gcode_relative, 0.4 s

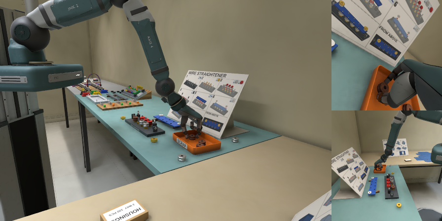R 616 147 20, 1 -4 -100, 96 29 0, 15, tips 15 27 124, 15 70 125, 7 45 62. Base. Camera 631 -688 331, -14 96 -24, 99 15 0

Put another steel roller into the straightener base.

G91 G1 X0.1 Y0.1 Z8.8 A0.0 B0.0 C0.0 S19.4
M100 (thumb) -0.1 -3.7 0.0
M100 (index) 0.0 0.7 0.0
M100 (middle) 0.0 -1.6 7.8
